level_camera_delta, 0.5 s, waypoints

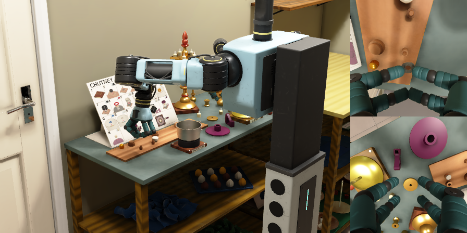R 191 757 2195, 0 100 0, -91 0 -41, 30, tips 18 -23 131, 19 23 131, -19 23 131, -19 -23 132. L -149 825 1877, -12 98 -17, 83 1 -56, 9, tips 19 12 109, 19 -13 110, -19 -6 107, -19 6 107. Base. Camera 887, 0 36 93, 100 1 0

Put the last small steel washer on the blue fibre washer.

R501500501500499500501t500500500i500500500m500500500r500500500 L657460539499486500491t500497497i500506495m500502498r500498498 B500500500
